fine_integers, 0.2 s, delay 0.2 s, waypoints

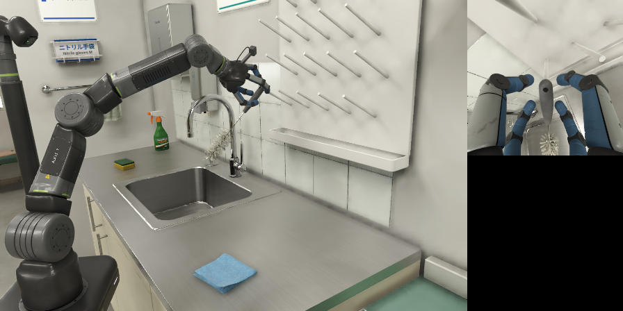R 610 341 389, 70 47 -54, -34 -44 -83, 56, tips 0 -36 147, 36 0 147, 0 36 146, -35 0 147. Camera 486 -838 518, 3 96 -28, 100 -5 -6
61005,34136,38856,-20431,8629,-6662,5554,0,-3568,14674,3613,41,14664,17,3586,14632,-3529,-50,14654

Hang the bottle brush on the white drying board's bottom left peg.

59611,34195,37256,-20154,8353,-7962,5513,0,-3560,14677,3641,37,14681,10,3598,14642,-3562,-50,14668
